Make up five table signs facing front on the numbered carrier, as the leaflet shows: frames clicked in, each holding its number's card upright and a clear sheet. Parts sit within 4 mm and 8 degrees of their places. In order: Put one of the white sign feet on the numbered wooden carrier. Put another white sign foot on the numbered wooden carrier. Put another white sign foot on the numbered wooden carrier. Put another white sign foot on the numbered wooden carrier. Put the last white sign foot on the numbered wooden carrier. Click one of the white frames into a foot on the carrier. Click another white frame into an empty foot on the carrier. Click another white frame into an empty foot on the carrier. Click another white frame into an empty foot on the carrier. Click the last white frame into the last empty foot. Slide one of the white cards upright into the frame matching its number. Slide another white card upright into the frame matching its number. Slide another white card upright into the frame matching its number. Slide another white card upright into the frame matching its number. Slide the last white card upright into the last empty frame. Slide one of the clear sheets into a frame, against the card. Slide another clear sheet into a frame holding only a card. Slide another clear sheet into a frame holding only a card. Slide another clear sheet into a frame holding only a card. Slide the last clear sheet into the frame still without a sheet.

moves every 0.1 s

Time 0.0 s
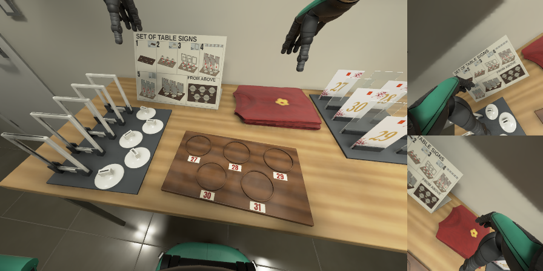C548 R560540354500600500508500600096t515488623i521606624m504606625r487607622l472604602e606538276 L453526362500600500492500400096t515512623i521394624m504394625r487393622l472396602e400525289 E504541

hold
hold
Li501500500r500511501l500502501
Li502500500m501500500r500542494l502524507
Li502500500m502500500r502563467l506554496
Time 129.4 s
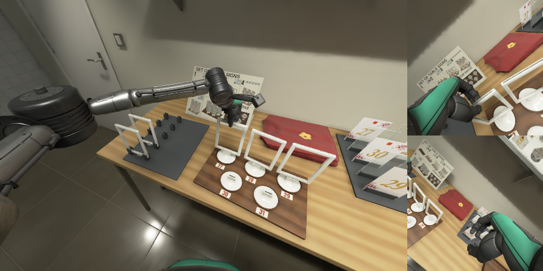C543 R622529276500600500529500596022t515528624i524565625m506565625r490540566l479539559e618535188 L529586359504600505448506415004t515463624i523443625m506444626r490458556l478458551e433541307 E504541

hold
hold
hold
L499499501
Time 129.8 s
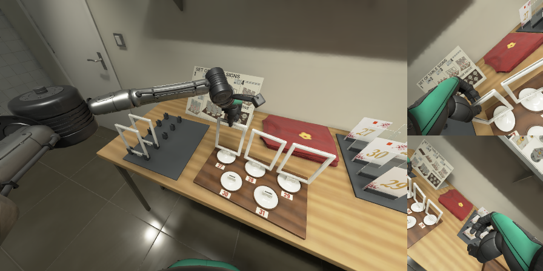C543 R622529276500600500529500596022t515528624i524565625m506565625r490540566l479539559e619535188 L529586359504600505448506415004t514463624i523443625m506444626r490457556l478458551e433541307 E504541

L498499503
L498499504
hold
L500501501
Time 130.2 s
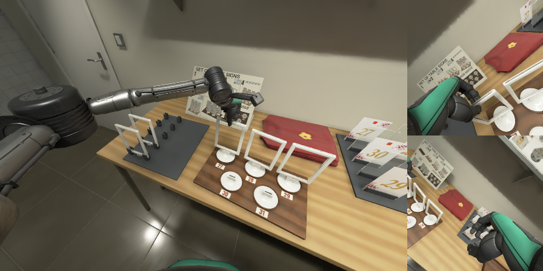C543 R622529276500600500529500596022t515528624i524565625m506565625r490540566l479539559e619535188 L528586361504600505448506415004t514463624i523443625m506444626r490457556l478458551e433541307 E504541

L500502500
L500503500
L500504499
L500504500
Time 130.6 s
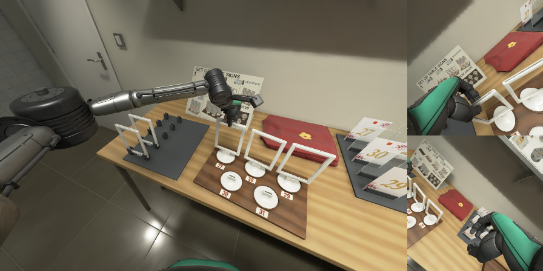C543 R622529276500600500529500596022t515528624i524565625m506565625r490540566l479539559e619536188 L528588361504600505448506415004t514463624i523443625m506444626r490457556l478458551e433541307 E504541

L500504500
L500504500
L500504499
L500499500
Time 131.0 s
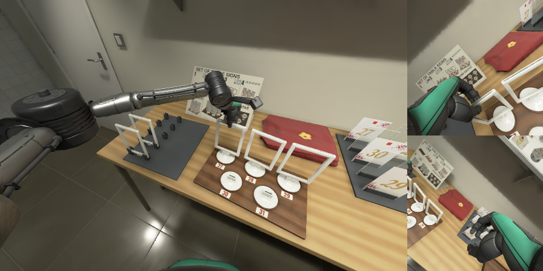C543 R622529276500600500529500596022t515528624i524565625m506565625r490540566l479539559e619536188 L528588361504600505448506415004t514463624i523444625m506444626r490457556l478458551e433542307 E504541

hold
L500499501
hold
hold
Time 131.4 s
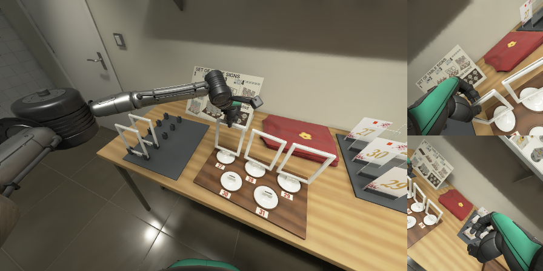C543 R622529276500600500529500596022t515528624i524565625m506565625r490540566l479539559e618535188 L528588361504600505448506415004t514463624i523444625m506444626r490457556l478458551e433542306 E504541

hold
Lt500489497i499505498m500506497
Lt500497499i500501499m500502499
Lt500501500i500499500m500499500
Lt500501500i500498500m500498500
Lt500501500i500498500m500498500
Lt500502500i500497500m500498500
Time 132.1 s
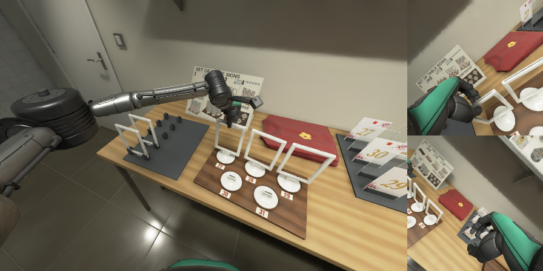C543 R622529276500600500529500596022t515528624i524565625m506565625r490540566l479539559e619536188 L528588361504600505448506415009t514465625i523441625m506442626r490457556l478458551e433542306 E504541

Lt500507499i500494500m500493499r500501502l500501501
Lt500508499i500492500m500491499r500500504l500501504
Lr500501504l500501503
Lt501503500l501501505
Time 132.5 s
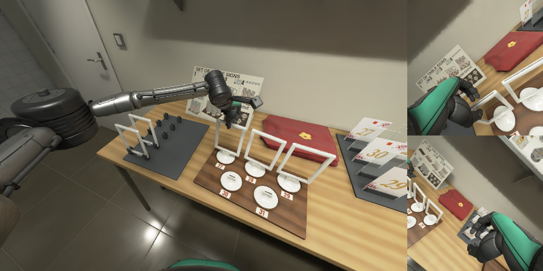C543 R622529276500600500529500596022t515528624i524565625m506565625r490540566l479539559e619535188 L528588361504600505448506415024t514473624i523434625m506433625r490457560l478460554e433542306 E504541

Lr500503504
Lr500502504l501501504
Lr500501504l500500502
hold
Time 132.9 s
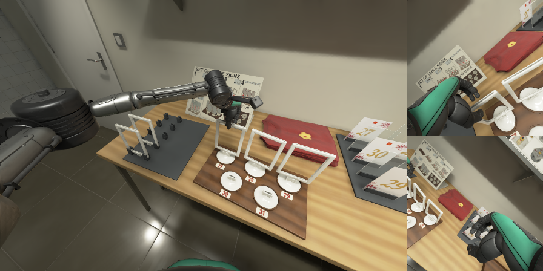C543 R622529276500600500529500596022t515528624i524565625m506565625r490540566l479539559e619536188 L528588361504600505448506415026t515474624i523433625m506432625r490460565l479461559e433542306 E504541

Lr500500502l500500501
L500499500
L501490499
L503478498
L515475491500501500500
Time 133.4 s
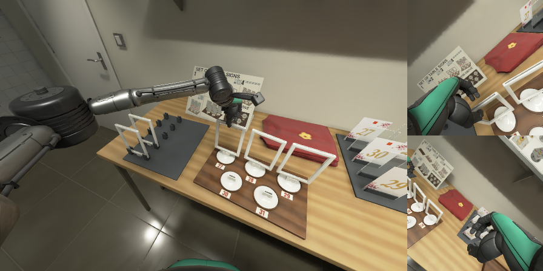C543 R622529276500600500529500596022t515528624i524565625m506565625r490540566l479539559e619535188 L529584360504600505448506415026t515474624i523433625m506432625r490460566l479461560e434540307 E504541

L532482481500502500500
L544490474500503500500
L547494473501503501500e536493502
L546496474501503501500e536493500
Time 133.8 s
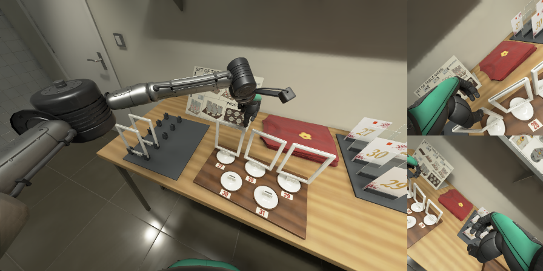C543 R622529276500600500529500596022t515528624i524565625m506565625r490540566l479539559e619535188 L543579351504600505445506417026t515474624i523433625m506432625r490460566l479461560e445538308 E504541

L543496475501503500500e537495499
L535497479500503500500e528498497
L525498485e522498497
L514498491
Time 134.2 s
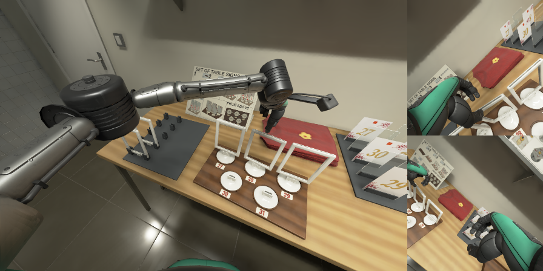C543 R622529276500600500529500596022t515528624i524565625m506565625r490540566l479539559e618535188 L558578343503600505442506419026t515474624i523433625m506432625r490460566l479461560e457536307 E504541

L506500496
hold
hold
hold
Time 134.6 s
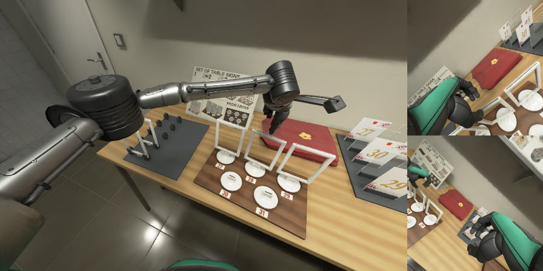C543 R622529276500600500529500596022t515528624i524565625m506565625r490540566l479539559e618536188 L560578342503600505442506419026t515474624i523433625m506432625r490460566l479461560e459536307 E504541

L498510501500500499500
L496520501t500498500i500502500m500502500
L496525501t500496500i500505500m500504500
L498521501m500504500
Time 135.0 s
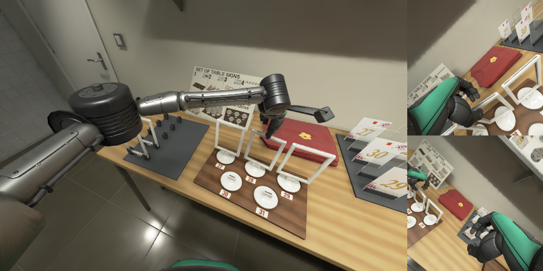C543 R622529276500600500529500596022t515528624i524565625m506565625r490540566l479539559e619536188 L559585342504600505442506419021t515471624i523436625m506435625r490460566l479461560e457540307 E504541

L499513501t500497500i500505500m500505500
L500505500t500497500i500505500m500505500
Lt500497500i500505500m500505500
Lt500497500i500505500m500505500
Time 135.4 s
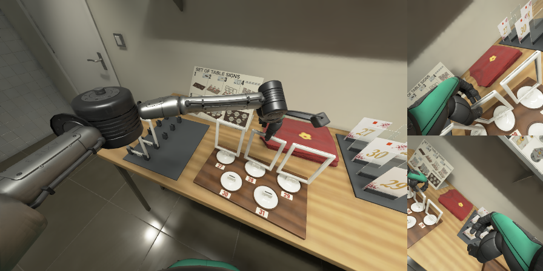C543 R622529276500600500529500596022t515528624i524565625m506565625r490540566l479539559e618536188 L559588343504600505442507419011t515468624i523442625m506441625r490460566l479461560e457541307 E504541

Lt500497500i500505500m500505500
Lt500497500i500505500m500505500
Lt500501500i500503500m500505500
Lt500497499i500502499m500501499
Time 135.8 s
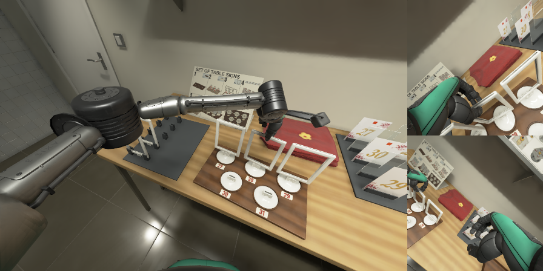C543 R622529276500600500529500596022t515528624i524565625m506565625r490540566l479539559e618536188 L559587343504600505442507419007t515468624i524446626m506446626r490460566l479461560e457541307 E504541

Lt501489497i499504498m500503498r500499498l500500498
Lt501482494i498507497m500505496r500500497l501500497
Lt501483494m500507496r500500497
Li498509496m499508496r500500497l501499497
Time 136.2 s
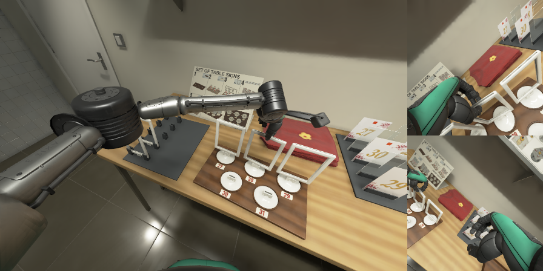C543 R622529276500600500529500596022t515528624i524565625m506565625r490540566l479539559e618536188 L559588342504600505442507419004t515465624i523445625m507445625r490460563l479461557e457541307 E504541

Lr500500497
Lr500500497l500500498
Lt502484495i498509497r500500497l500500498
hold
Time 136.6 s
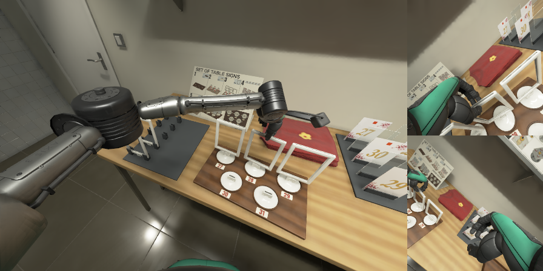C543 R622529276500600500529500596022t515528624i524565625m506565625r490540566l479539559e618536188 L559588342504600505442507419004t515465624i523446625m506445625r491460559l479460554e457542307 E504541

L499500500500499500500r500499497l500499498
L499500500500497500500
L500500500500494500500
L501500500500493500500r499499499l500499498
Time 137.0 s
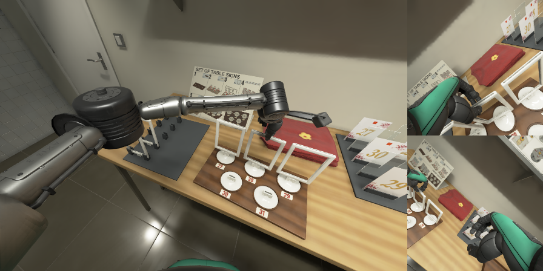C543 R622529276500600500529500596022t515528624i524565625m506565625r490540566l479539559e619536188 L559588343504600505447507416004t515465624i523446626m506445625r491459557l479459552e458541307 E504541

L500500500500493500500t501488496i499507498m500506498l500499499
L500500499500495500500t501496499i500502499m500502499r500499500l500500501
Lt500501500i500499500m500500499r501501501l500501501
Li500498500m500499500
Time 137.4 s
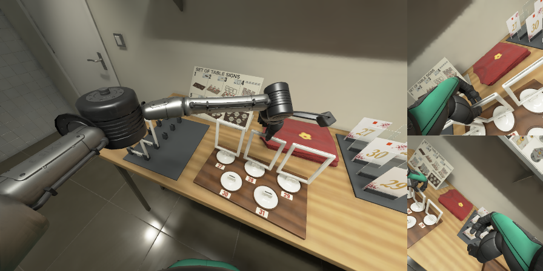C543 R622529276500600500529500596022t515528624i524565625m506565625r490540566l479539559e618536188 L559588342503600506452507413007t515467624i524445626m506444625r491459558l478459552e459541306 E504541

Lt501502500i499498500m500498500
Lt501502500i500497500m500498500
Lt501505500i500493500m500493500r500500501l501500501
L500499500t500507500i500489500m500491500r500501503l500500502
Lt500505500r499501506l501501505
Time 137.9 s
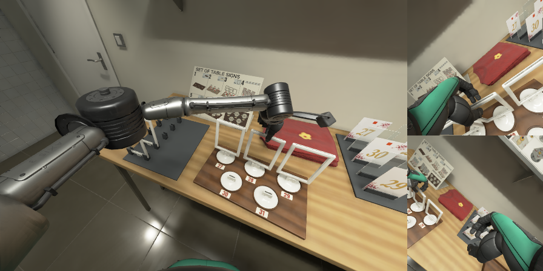C543 R622529276500600500529500596022t515528624i524565625m506565625r490540566l479539559e618536188 L559588342503600506451506413019t515471624i523437626m506437625r491460559l478459553e459541306 E504541

Li500495500m500496500
Lr499499503l500500503
Lr500500502l500500502
Lr500500502
Lr500500502
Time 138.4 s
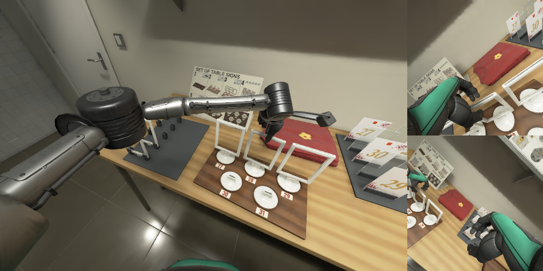C543 R622529276500600500529500596022t515528624i524565625m506565625r490540566l479539559e618536188 L559588342503600506451506413026t515474624i523432626m506433625r490460565l479460559e459541306 E504541

Ll500501501
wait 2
L496487501e496492501
L490475503e490487502
L473475508500499500500e474487504
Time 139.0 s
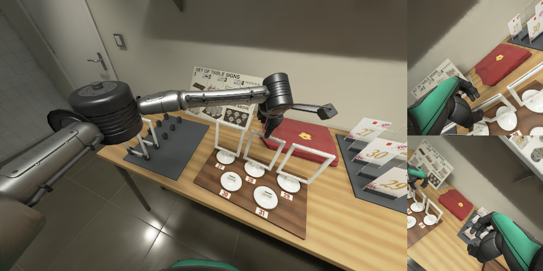C543 R622530276500600500528500596022t515528624i524565625m506565625r490540566l479539559e618536188 L556582343503600506451507413026t515474624i523432626m506433625r490460566l478461559e457539307 E504541

L455488513e458495504
L444496517e449500502
L442498517499499500500e447501498
L442501516499498500500e450502495
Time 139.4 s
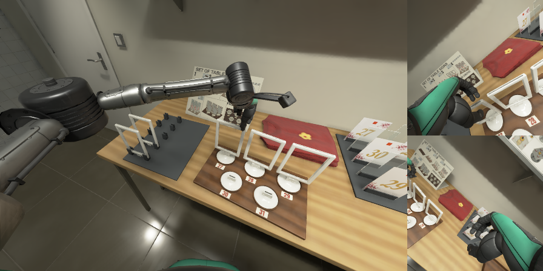C543 R622529276500600500528500596022t515528624i524565625m506565625r490540566l479539559e619535187 L534580350504600506453507412026t515474624i523432626m506433625r490460566l478461559e440538307 E504541

L443502516e452502492
L444502516500499501500e455502489
L444502516500499501500e456502486
L444502516500498500500e459502484
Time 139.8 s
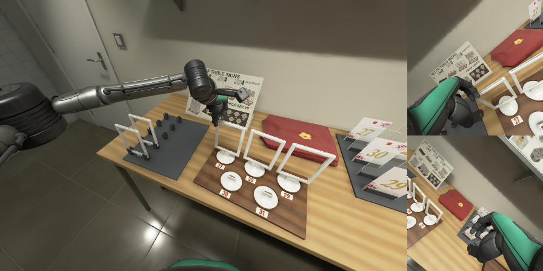C543 R622529276500600500528500596022t515528624i524565625m506565625r490540566l479539559e618535188 L512580356503600506455507411026t515474624i523432626m506433625r490460566l478461559e420538303 E504541

L443503516e461503482
L443503517e463501480
L443504516499499501500
L443503517499498501500
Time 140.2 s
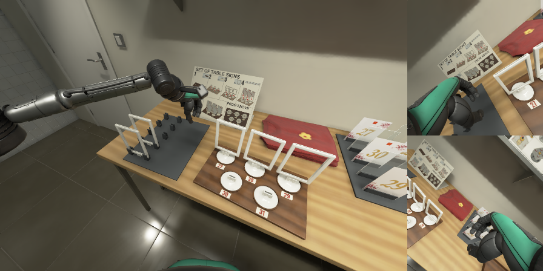C543 R622529276500600500528500596022t515528624i524565625m506565625r490540566l479539559e619536188 L489582363503600506456506410026t515474624i523432626m506433625r490460566l478461559e405539295 E504541

L444503516
L444503516500499500500
L444503516500499500500
L443503517500498500500e480499480
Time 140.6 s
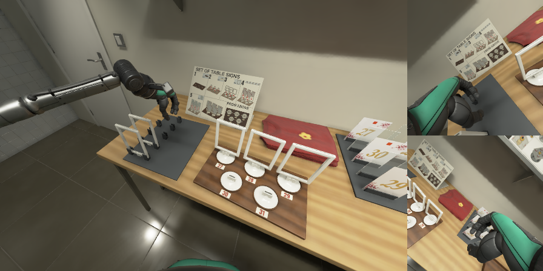C543 R622529276500600500529500596022t515528624i524565625m506565625r490540566l479539559e619536188 L466583370503600506458506410026t515474624i523432626m506433625r490460566l478461559e394540287 E504541

L444503517500498500500e483497482
L444503516500498500500e486499484
L444503516500498500500e489500487
L447503515
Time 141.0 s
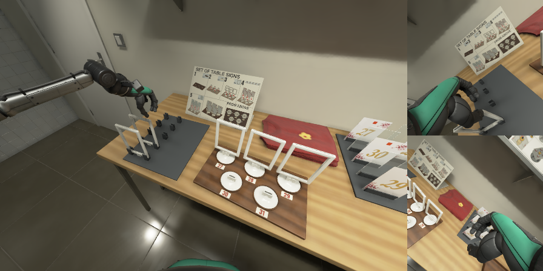C543 R622529276500600500529500596022t515528624i524565625m506565625r490540566l479539559e619536188 L444584377503600506460506408026t515474624i523432626m506433625r490460566l478461559e388540280 E504541

L452503514500499501500
L464502511
L477501507
L489500503
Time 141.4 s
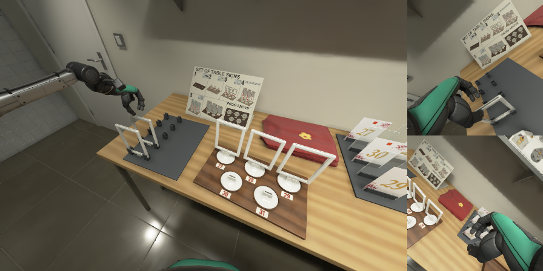C543 R622529276500600500529500596022t515528624i524565625m506565625r490540566l479539559e619536188 L431585381502600506461506408026t515474624i523432626m506433625r490460566l478461559e387540278 E504541

hold
hold
hold
hold
L501511501
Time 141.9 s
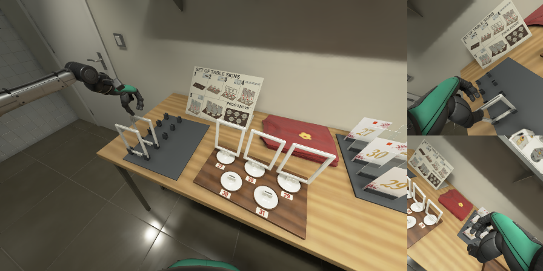C543 R622529276500600500529500596022t515528624i524565625m506565625r490540566l479539559e619536188 L430585381502600506461506408026t515474624i523432626m506433625r490460566l478461559e387540278 E504541

L502521501500499499500t500498500i500503500m500503500
L502526500t500495500i500506500m500505500
L501521500m500505500
L500513500t500496500i500506500m500505500
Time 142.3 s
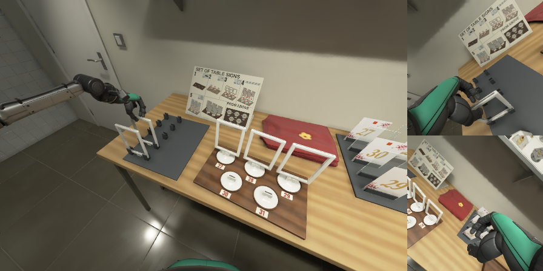C543 R622529276500600500529500596022t515528624i524565625m506565625r490540566l479539559e619536188 L431594381503600506462506408017t515470624i523438626m506438625r490460566l478461559e387543278 E504541

Lt500496500i500506500m500505500
Lt500496500i500506500m500505500
L500500500t499496500i500506500m500505500
Lt499496500i500506500m500505500
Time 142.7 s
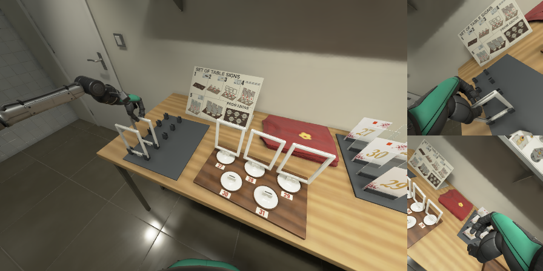C543 R622529276500600500529500596022t515528624i524565625m506565625r490540566l479539559e618536188 L431595381503600506462506408007t515466625i524444626m506444626r490460566l478461559e387543278 E504541

Lt500501500i500502499m500506500
Lt500495499i499504499m500502499
Lt501487496i499506497m500503497r500499498l501499498
Lt502480493i498508497m499505496r500500497
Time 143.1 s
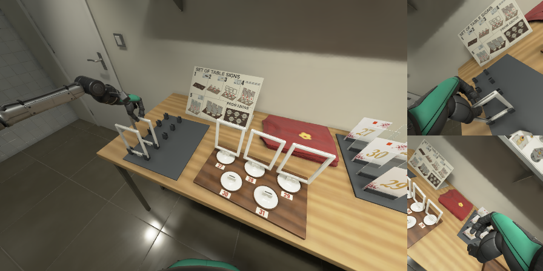C543 R622529276500600500529500596022t515528624i524565625m506565625r490540566l479539559e619536188 L431595381503600506462506408005t515466625i524446626m507445625r490459565l479461558e387543278 E504541

Li498509496m499507496r500500497l501500497
Li498510496m499508496r500500497l500500498
Lr500500497l500500498
L500497500r500500497l500500498
L500488500
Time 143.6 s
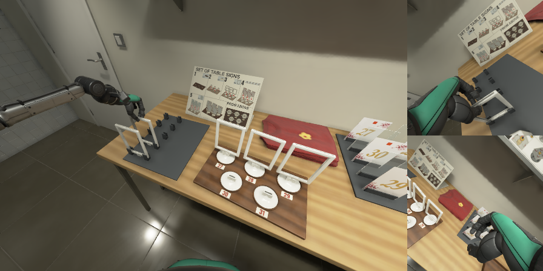C543 R622529276500600500529500596022t515528624i524565625m506565625r490540566l479539559e619536188 L431595381503600506462506408004t515465624i524446626m506445625r490460561l479460555e387543278 E504541

L500476500r500499497l500499498
L500469500e499489500
L503468499r500499497l500499498e499488500
L515475492
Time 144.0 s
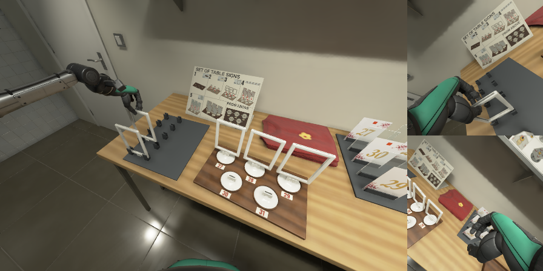C543 R622529276500600500529500596022t515528624i524565625m506565625r490540566l479539559e619536188 L431584381503600506462507408004t515465624i524446626m506445625r490459558l478459553e387540278 E504541

L530483483500501500500
L543490477i497510496r500499499l500499499
L548495474500502500500
L551498473
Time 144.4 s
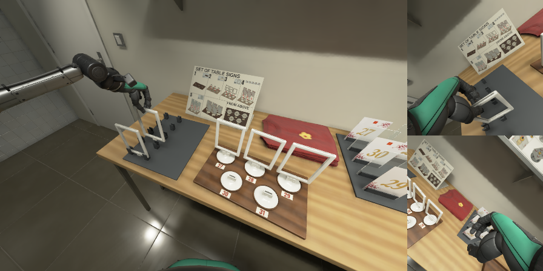C543 R622529276500600500529500596022t515528624i524565625m506565625r490540566l479539559e619535188 L446579373503600506460507408004t515465624i524446626m506445625r490458556l478458551e386538278 E504541

L551499473
L551499473499501500500e508498510
L551500473499502500500e510496513
L551499473500502500500
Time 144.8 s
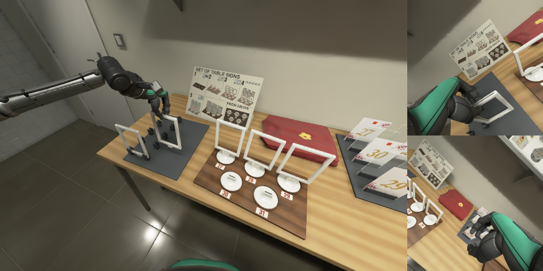C543 R622529276500600500529500596022t515528624i524565625m506565625r490540566l479539559e619536188 L466579362503600506459507409004t515465624i524446626m506445625r490458556l478458551e390538282 E504541

L551501472
L551497473500501500500
L551498473500502500500
L551499473
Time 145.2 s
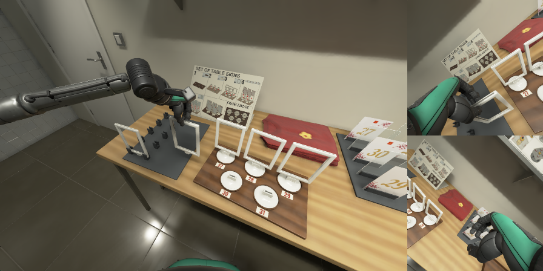C543 R622529275500600500529500596022t515528624i524565625m506565625r490540566l479539559e619535188 L487578350503600506457506410004t515465624i524446626m506445625r490458556l478458551e397538289 E504541

L551499473e530498523
L551499473500501500500e533497523
L551499473500502500500e536497522
L551501472e541500522
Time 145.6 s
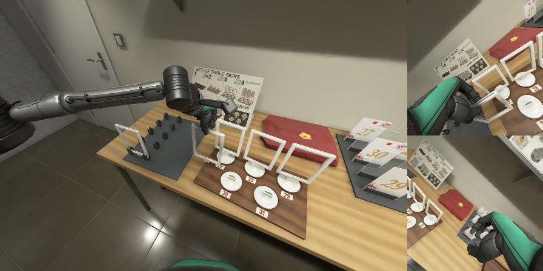C543 R622529276500600500529500596022t515528624i524565625m506565625r490540566l479539559e619536188 L507579339503600506455506411004t515465624i524446626m506445625r490458556l478458551e410538299 E504541

L551498473500501500500e544498520
L550499473500501500500e545498517
L550498473500502499500e547498514
L550500472500503499500e549499511
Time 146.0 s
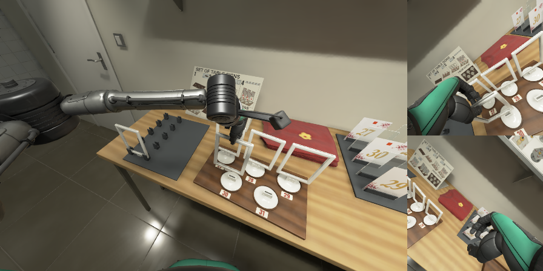C543 R622529276500600500529500596022t515528624i524565625m506565625r490540566l479539559e618535188 L527579328503600506454506411004t515465624i524446626m506445625r490458556l478458551e428537306 E504541

L551500472500503500500e551499508
L551498473e553497504
L550498473e553497500
L546499475e548498497
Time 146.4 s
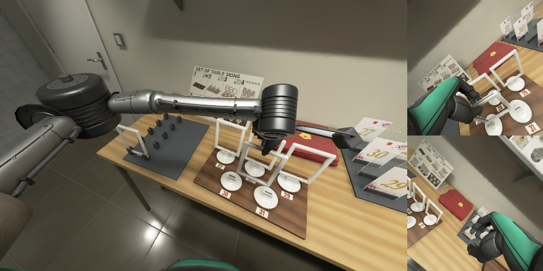C543 R622529276500600500529500596022t515528624i524565625m506565625r490540566l479539559e619535188 L548578317502600505452506413004t515465624i524446626m506445625r490458556l478458551e449536308 E504541

L540499478
L528500485
L516499491
L506499496
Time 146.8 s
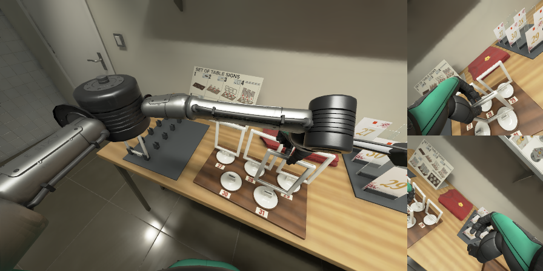C543 R622530276500600500529500596022t515528624i524565625m506565625r490540566l479539559e618536188 L560579310502600505452506413004t515465624i524446626m506445625r490458556l478458551e463536306 E504541

L502499499
hold
hold
hold
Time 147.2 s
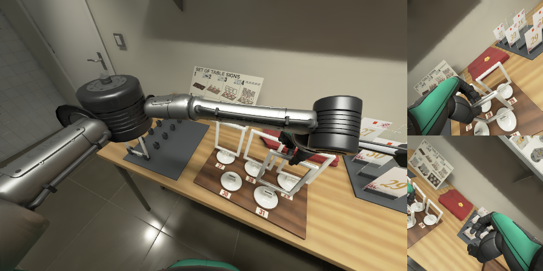C543 R622529276500600500529500596022t515528624i524565625m506565625r490540566l479539559e618536188 L561578310503600505452506413004t515465624i524446626m506445625r490458556l478458551e463536306 E504541

hold
hold
L499507500
L498514500
L499516500
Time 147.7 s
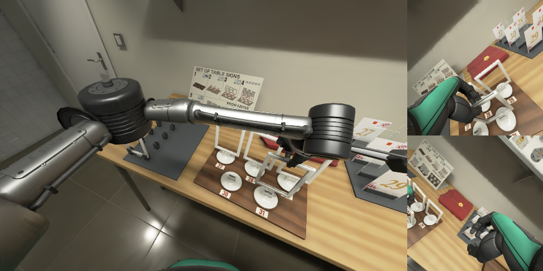C543 R622529276500600500529500596022t515528624i524565625m506565625r490540566l479539559e618536188 L561582310503600506452506413004t515465624i524446626m506445625r490458556l478458551e463537306 E504541

L499512500
L500510500
L500508500
L500505500
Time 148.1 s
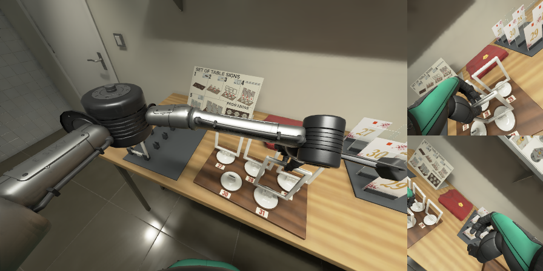C543 R622529276500600500529500596022t515528624i524565625m506565625r490540566l479539559e618536188 L561586310503600505452506413004t515465624i524446626m506445625r490458556l478458551e463540306 E504541

hold
hold
hold
L500501500t504471487i496517493m499513494
L500503500t506458476i494524488m499519489
